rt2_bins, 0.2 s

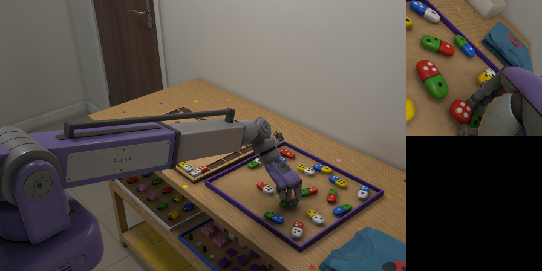R 737 -107 22, 0 -1 -100, 1 -100 1, 24, tips 15 27 121, 23 66 123, 7 65 123, -8 30 75, -17 31 66. Base. Camera -158 -793 883, 56 67 -49, 74 -67 -6

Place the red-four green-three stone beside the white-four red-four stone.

0 128 128 133 128 128 128 229 128 128 128 128 128 128 127 127 127 128 127 126 128 127 125 128 128 128
